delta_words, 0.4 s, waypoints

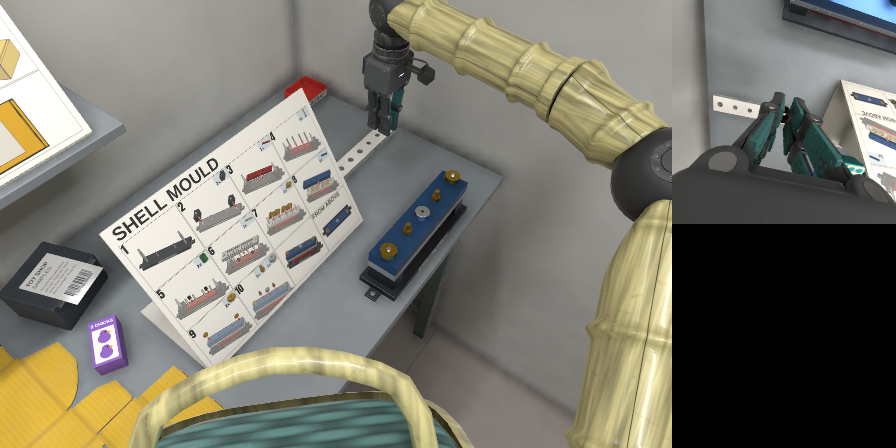R 96 619 768, -1 100 -1, -65 -2 -76, 10. Camera 778, 0 78 63, 100 0 0

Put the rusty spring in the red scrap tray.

R right 10 down 11 away 32 tipaway 1 ccw 3 close 2
